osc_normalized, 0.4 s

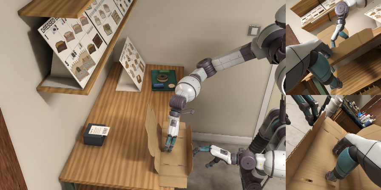R 616 137 864, 16 -2 -99, 20 98 2, 83, tips 21 6 154, 30 110 155, 6 110 154. L 438 240 848, 69 -15 -71, -69 13 -71, 99, tips 21 2 153, 30 -118 154, 5 -116 154. Base. Camera 699 1495 2149, 5 -82 -57, -100 -5 0

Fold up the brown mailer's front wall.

[0.000, 0.000, 0.000, 0.000, 0.000, 0.000, -0.12, -0.020, 0.061, -0.004, -0.007, -0.038, 0.003, 0.000, -0.014, 0.000, 0.215, 0.004, 0.122, 0.084, 0.409, 0.005, -0.73, 0.000, 0.000, 0.000, 0.000, 0.000, 0.000, 0.003, -0.014, -0.001, 0.000, 0.000, 0.000]
